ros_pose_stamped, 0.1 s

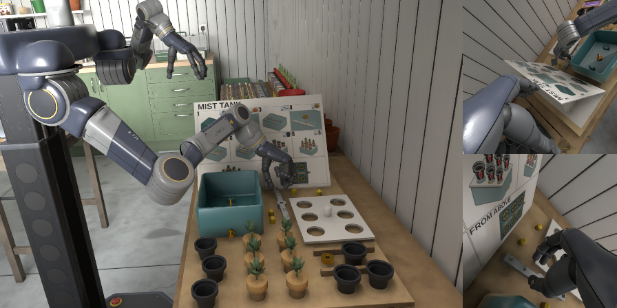R 577 -14 68, 1 -14 -99, 100 7 0, 24, tips 15 27 125, 24 66 125, 7 66 125, -10 40 66, -21 39 60. L 300 227 362, 0 0 -100, -92 40 0, 96, tips 15 12 123, 21 -106 124, 4 -106 125, -13 -107 122, -28 -104 102. Base. Camera 477 -1002 560, -3 93 -37, 100 1 -6
right_pose: {position: {x: 0.5773, y: -0.0145, z: 0.0680}, orientation: {x: 0.680, y: 0.730, z: -0.048, w: 0.052}}
right_gripper: {position: 0.0244}
right_thumb: {thumb_x: 0.0147, thumb_y: 0.0267, thumb_z: 0.1246}
right_index: {index_x: 0.0237, index_y: 0.0660, index_z: 0.1250}
right_middle: {middle_x: 0.0065, middle_y: 0.0662, middle_z: 0.1252}
right_ring: {ring_x: -0.0098, ring_y: 0.0404, ring_z: 0.0660}
right_little: {little_x: -0.0210, little_y: 0.0394, little_z: 0.0597}
left_pose: {position: {x: 0.3002, y: 0.2271, z: 0.3616}, orientation: {x: 0.550, y: -0.835, z: 0.001, w: 0.002}}
left_gripper: {position: 0.0960}
left_thumb: {thumb_x: 0.0150, thumb_y: 0.0120, thumb_z: 0.1231}
left_index: {index_x: 0.0211, index_y: -0.1057, index_z: 0.1242}
left_middle: {middle_x: 0.0040, middle_y: -0.1062, middle_z: 0.1253}
left_ring: {ring_x: -0.0125, ring_y: -0.1069, ring_z: 0.1215}
left_little: {little_x: -0.0281, little_y: -0.1044, little_z: 0.1022}
base: {forward: 0.0000, left: 0.0000, turn_left: 0.000}

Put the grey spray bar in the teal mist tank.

right_pose: {position: {x: 0.5773, y: -0.0141, z: 0.0603}, orientation: {x: 0.683, y: 0.727, z: -0.049, w: 0.048}}
right_gripper: {position: 0.0243}
right_thumb: {thumb_x: 0.0151, thumb_y: 0.0270, thumb_z: 0.1238}
right_index: {index_x: 0.0237, index_y: 0.0662, index_z: 0.1250}
right_middle: {middle_x: 0.0065, middle_y: 0.0659, middle_z: 0.1248}
right_ring: {ring_x: -0.0101, ring_y: 0.0404, ring_z: 0.0664}
right_little: {little_x: -0.0215, little_y: 0.0395, little_z: 0.0601}
left_pose: {position: {x: 0.3002, y: 0.2268, z: 0.3617}, orientation: {x: 0.550, y: -0.835, z: 0.000, w: 0.002}}
